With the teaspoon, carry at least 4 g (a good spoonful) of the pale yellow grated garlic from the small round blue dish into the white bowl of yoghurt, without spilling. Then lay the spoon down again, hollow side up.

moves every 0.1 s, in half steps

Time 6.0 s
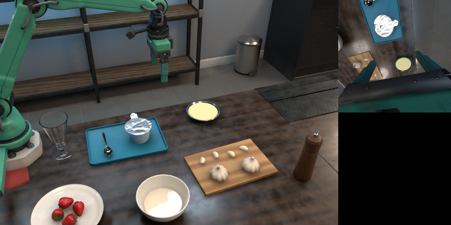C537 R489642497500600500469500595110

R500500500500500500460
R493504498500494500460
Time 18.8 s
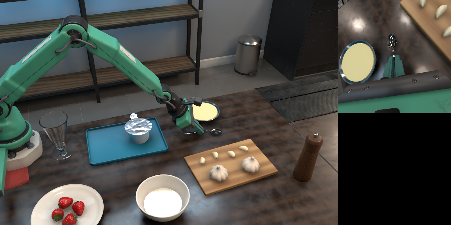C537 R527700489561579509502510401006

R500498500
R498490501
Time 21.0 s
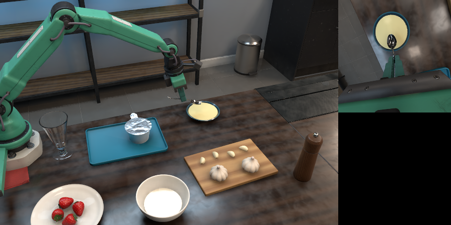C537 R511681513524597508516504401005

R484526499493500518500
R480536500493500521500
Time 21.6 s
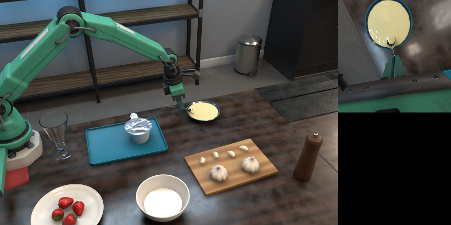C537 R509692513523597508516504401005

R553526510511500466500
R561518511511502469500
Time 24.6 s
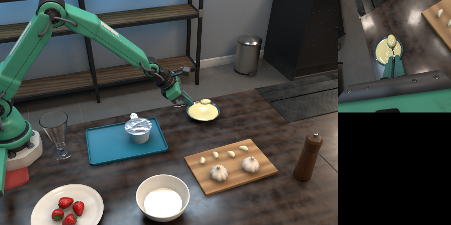C537 R517679503562576516512511401006

R462482403500516503500
R460492397500518503500
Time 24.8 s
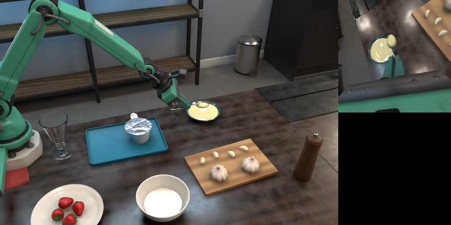C537 R514677495562577513507511401006

R458496393500518500500
R458498393500518500500
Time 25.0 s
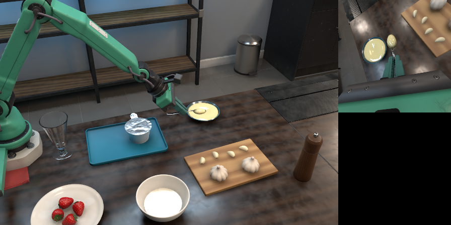C537 R510677486563577510502511401006

R458500393498520501500
R458500393500520503500
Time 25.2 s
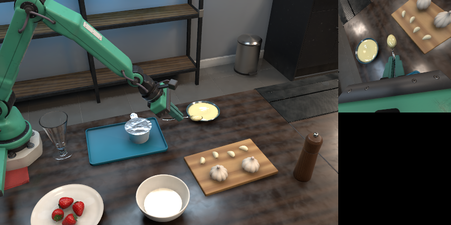C537 R507677478563577506496511401006

R459500392498522501500
R459500392500522500500
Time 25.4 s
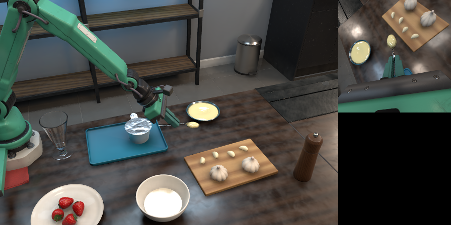C537 R503677469563577502490511401006

R459502392500522500500
R459500395498522501500
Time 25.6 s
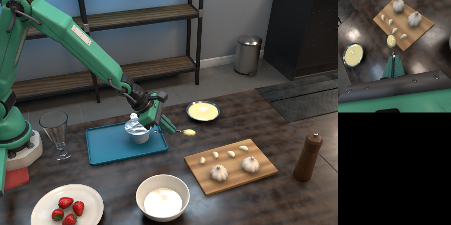C537 R500677460563577498484511402006

R459500395500522503500
R461500394500524503500
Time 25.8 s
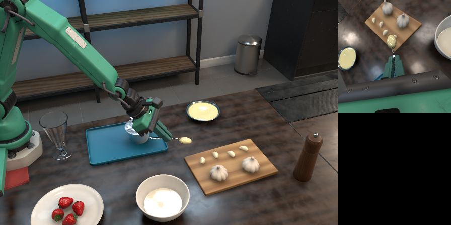C537 R496677451562578494477511403006

R461500394501524502500
R461502394500524500500
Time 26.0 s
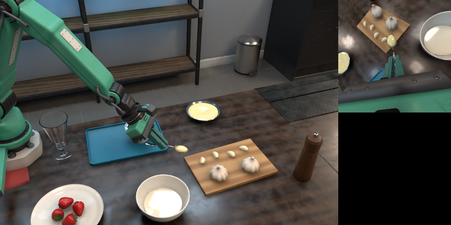C537 R493677443561578490470511405006

R461500394500524500500
R461500394498524501500
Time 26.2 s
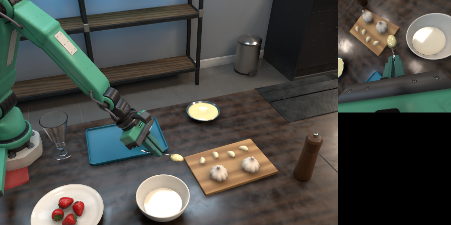C537 R490677434561578485464511407006

R462500395500524503500
R465500403500522503500
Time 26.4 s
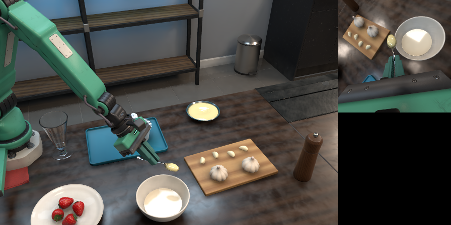C537 R487677425559579481457511410006

R469500415500520500500
R475500428500516500500
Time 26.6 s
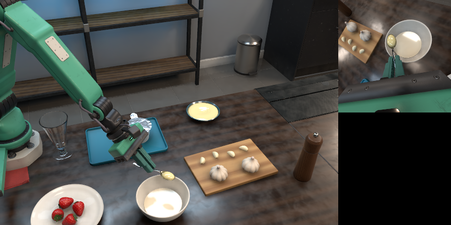C537 R484677418558579478452511413006

R479500443500514500500
R485500458
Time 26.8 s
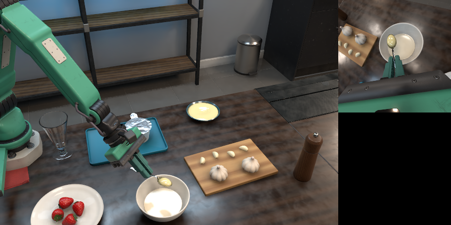C537 R483677414557579476449511415006

R491500472500506500500
R495500484
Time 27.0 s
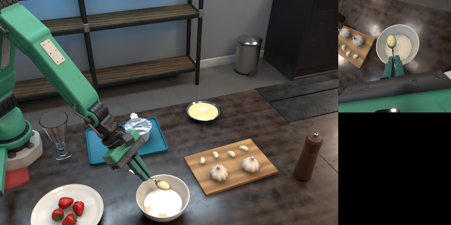C537 R482677412556579475448510415006

hold
hold
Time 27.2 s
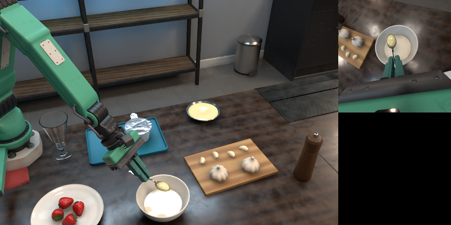C537 R482677411556579475447510416006

hold
R497498502503500508500
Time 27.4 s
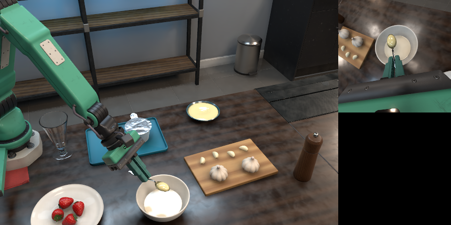C537 R482677411556579475447510416006

R492496503508500517500
R486492505515500532500
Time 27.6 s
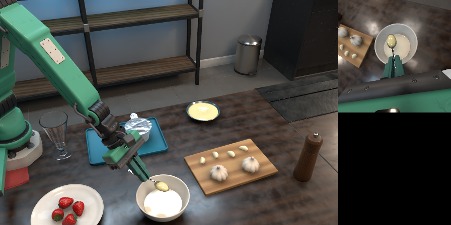C537 R481677411552582477447510416006

R481490508520500545500
R481488508524500554500
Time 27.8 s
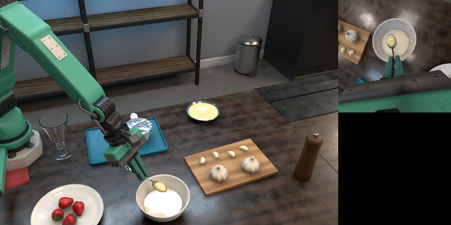C537 R479676412540590482446507416006

R482486506527500560500
R488486504529500564500
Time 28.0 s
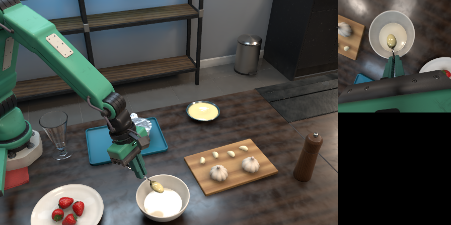C537 R478675413523597490445504417006

R496484501529500564500
R503486500529500564500
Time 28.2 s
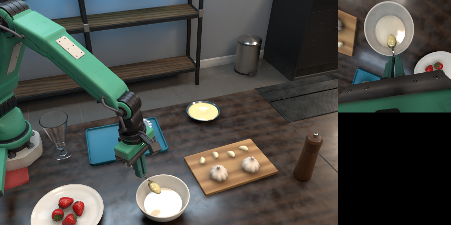C537 R478674413505600498444501417006

R508486497528500562500
R514490495527500560500
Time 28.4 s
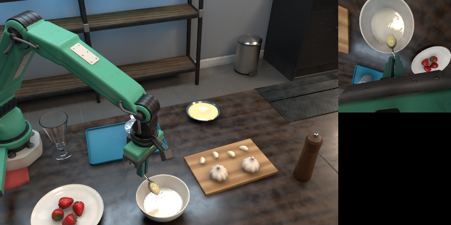C537 R479673412486599506444497417006

R517492492526500556500
R517494492522500551500
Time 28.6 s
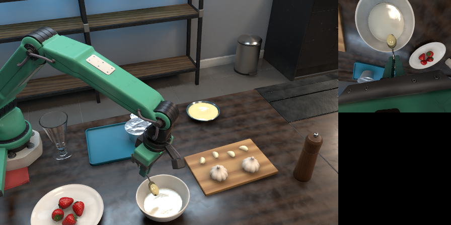C537 R480672412471595513445495417006

R515496493520500545500
R515498493518500539500
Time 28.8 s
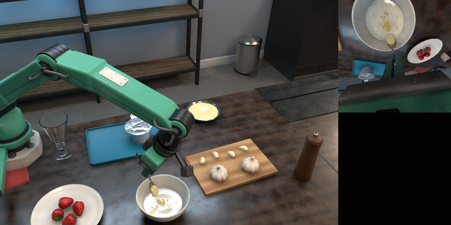C537 R481671411461590518445493416006

R514500495515500536500
R514502495513500530500
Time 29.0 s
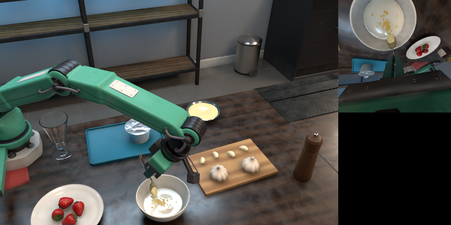C537 R483671410450583523447491416006

R509502495511500524500
R505502496507500515500
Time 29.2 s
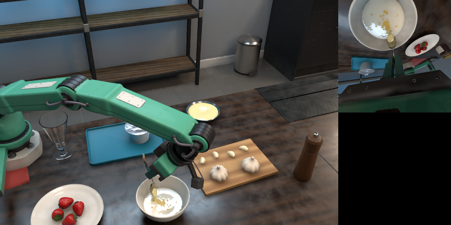C537 R484672410444579525447490416006

hold
hold
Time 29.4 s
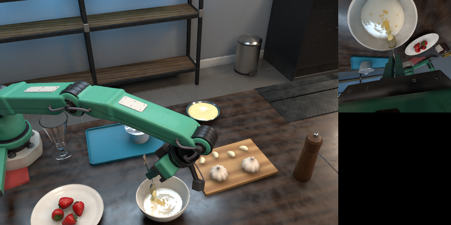C537 R484672410443578526447489416006

hold
hold
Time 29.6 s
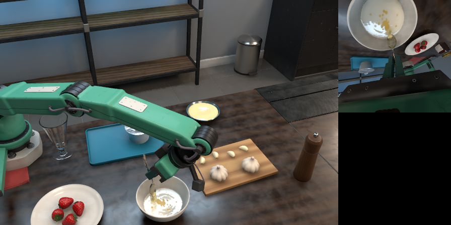C537 R484672410443578526447489416006

hold
hold
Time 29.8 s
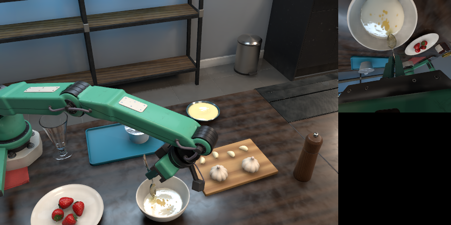C537 R484672410443578526447489416006

hold
hold
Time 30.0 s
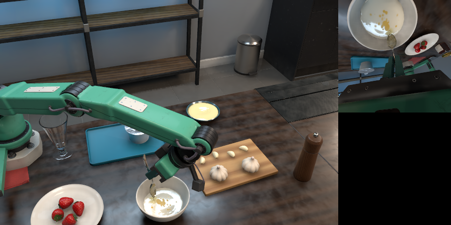C537 R484672410443578526447489416006

hold
hold
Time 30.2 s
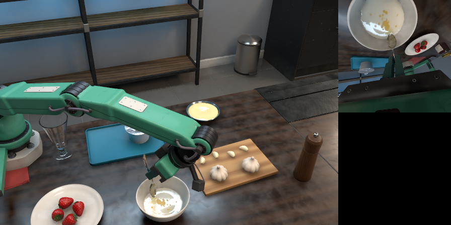C537 R484672410443578526447489416006

hold
hold
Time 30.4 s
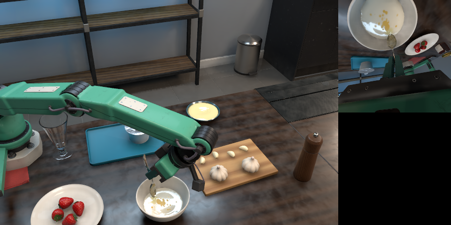C537 R484672410443578526447489416006

R498498501498500494500
R495496504495500486500
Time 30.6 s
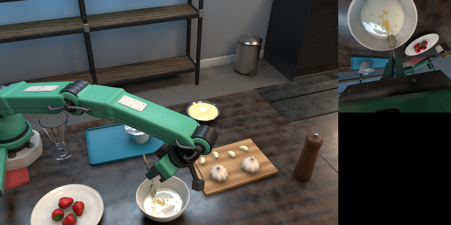C537 R484672410444579525447490416006

R491492505489500476500
R488490507485500468500
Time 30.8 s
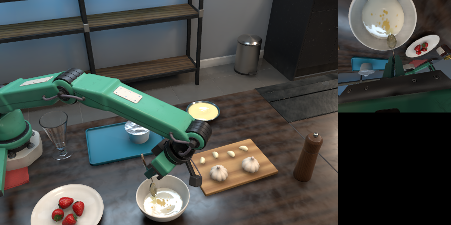C537 R483671410450583523446491416006

R486488508485500464500
R486490511482498461500
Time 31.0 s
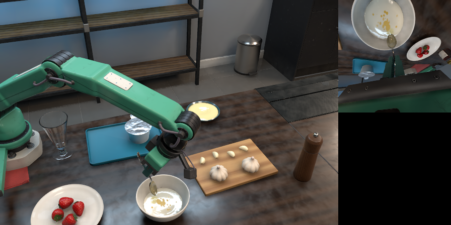C537 R482670411459589519446492416006

R487490513480498455500
R487490515478498452500
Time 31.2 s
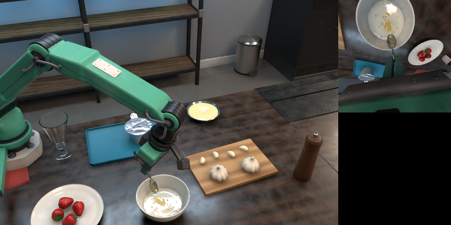C537 R481670412471595513445495416006

R491492525476496446500
R498496537473492440500
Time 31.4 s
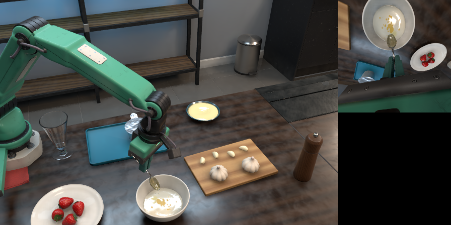C537 R480669414487599506446498416006

R513500556475488438500
R535506581481480446500
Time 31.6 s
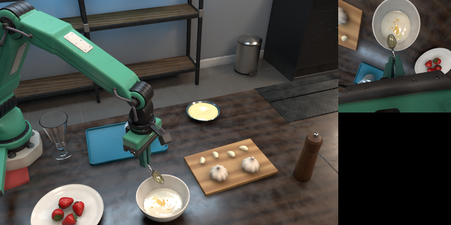C537 R481669419505600498449501414006

R557510603485474458500
R571514617490470465500
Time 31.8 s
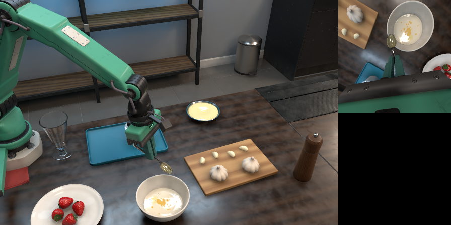C537 R486670428517598495456503410006

R577516622493470468500
R580516626494470469500
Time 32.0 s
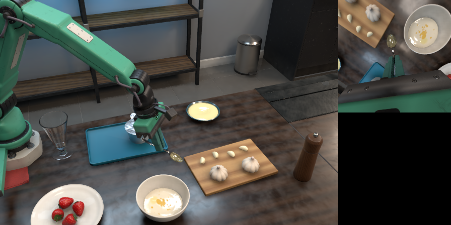C537 R492671438527596495465505407006

R580516626495472471500
R582518626497472470500
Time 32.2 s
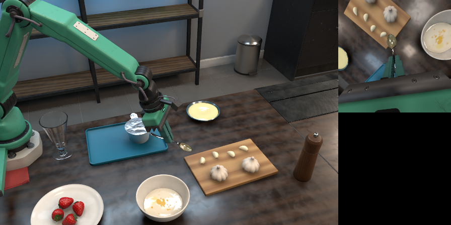C537 R499673448535594496473506404006

R582518626498474471500
R582518626500474470500
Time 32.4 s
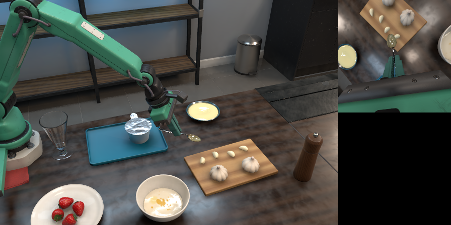C537 R504674456541591498479507402006

R582520626500476470500
R584524625502476470500
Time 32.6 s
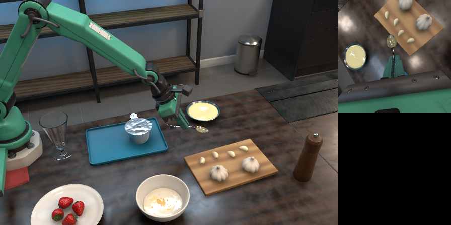C537 R513676469551586502489508401006

R581534617502480473500
R568556601503482478500
